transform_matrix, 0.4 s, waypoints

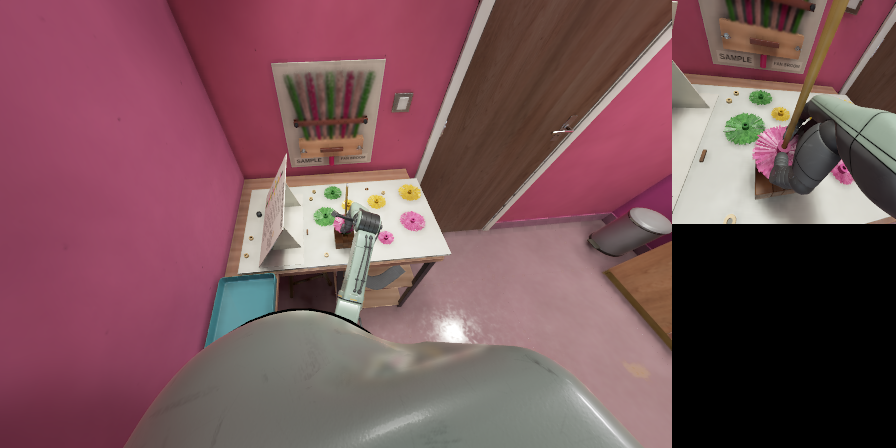R 581 -323 146, 29 26 -92, 67 -74 0, 12, tips 23 33 129, 24 75 131, 8 53 79, -13 50 70. Base. Head -27 53. Camera 96 -33 901, 53 -27 -80, -45 -89 0
matrix: 0.681 0.674 0.287 0.581 0.621 -0.739 0.263 -0.323 0.389 -0.001 -0.921 0.146; gripper: 0.012; thumb: 0.023 0.033 0.129; index: 0.024 0.075 0.131; middle: 0.008 0.053 0.079; ring: -0.013 0.050 0.070
base: 0.000 0.000 0.000
head: -0.469 0.933

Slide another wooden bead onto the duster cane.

matrix: 0.681 0.674 0.286 0.581 0.620 -0.739 0.263 -0.323 0.389 -0.001 -0.921 0.146; gripper: 0.018; thumb: 0.022 0.030 0.129; index: 0.023 0.082 0.130; middle: 0.008 0.052 0.089; ring: -0.013 0.048 0.079
